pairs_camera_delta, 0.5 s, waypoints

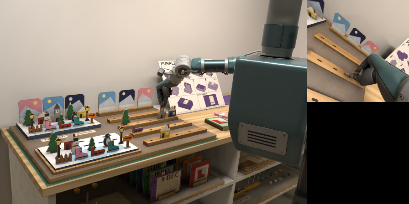R 41 11 1388, -6 96 27, -57 -25 78, 0, tips 15 38 124, 16 52 126, 7 44 71, -10 40 63, -21 39 56. Base. Camera 1280, 6 -96 -27

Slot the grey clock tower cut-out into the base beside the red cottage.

position x=-26 y=-28 z=-44 rotation rx=+0.1 ry=+0.0 rz=+0.1 thumb thumb_x=+1 thumb_y=+12 thumb_z=-4 index index_x=+2 index_y=-11 index_z=-4 middle middle_x=+0 middle_y=+0 middle_z=-6 ring ring_x=+0 ring_y=+0 ring_z=-4 little little_x=+0 little_y=+0 little_z=-3
